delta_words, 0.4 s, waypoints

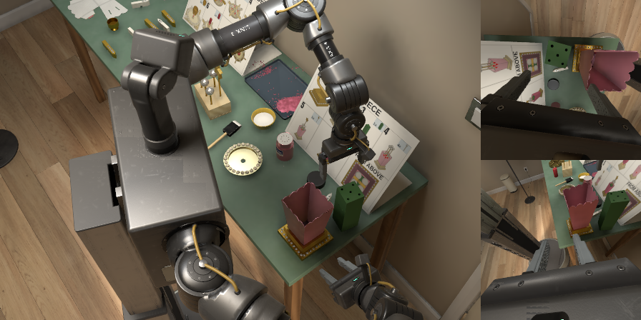R 152 1294 561, -44 56 70, 85 0 53, 45. L 206 1298 862, 3 100 -7, -91 0 -41, 109. Base. Camera 1565, -5 82 57, 100 6 0

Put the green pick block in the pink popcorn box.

R left 1 away 1 L right 24 up 6 near 19 tipaway 9 cw 1 tipleft 4 B500500500
